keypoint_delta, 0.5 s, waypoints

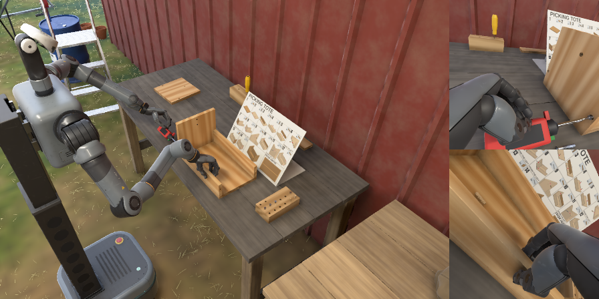R -94 1192 1198, 15 97 -21, 81 0 59, 11, tips 17 32 123, 25 60 125, 6 60 124, -14 60 121. L -334 1179 1553, 42 69 -59, -82 0 -58, 0, tips 16 -41 120, 24 -55 123, 6 -59 124, -14 -65 121. Base. Camera 2048, -1 66 76, 100 1 0

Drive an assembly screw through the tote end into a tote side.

R499500501509500506493500493t511549468i497468483m500482491r501492497 L503501496496499495504499500t501503501i500500500m500500500r500501500 B500500500
